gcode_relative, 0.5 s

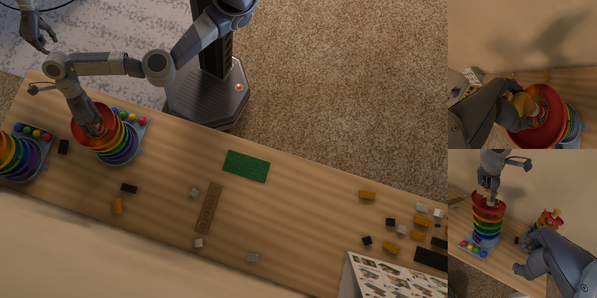R 430 -335 1090, 2 27 -96, 97 23 8, 23, tips 15 21 124, 15 73 125, 6 44 74, -10 40 66, -22 39 60. L 593 -73 1065, 0 0 -100, -61 -79 0, 47, tips 15 -16 125, 24 -78 125, 7 -78 125, -10 -40 65, -21 -39 60. Base. Camera 674 507 2250, -19 -11 -98, -49 87 0

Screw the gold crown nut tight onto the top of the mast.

T1 G91 G1 X0.1 Y-0.2 Z-0.1 A0.0 B0.0 C0.0 S22.5
T2 G91 G1 X0.0 Y0.1 Z-0.7 A0.0 B0.0 C-0.5 S34.9
T2 M100 (thumb) 0.1 -7.2 0.0
T2 M100 (index) 0.1 6.1 0.1
T2 M100 (middle) 0.0 7.3 0.0
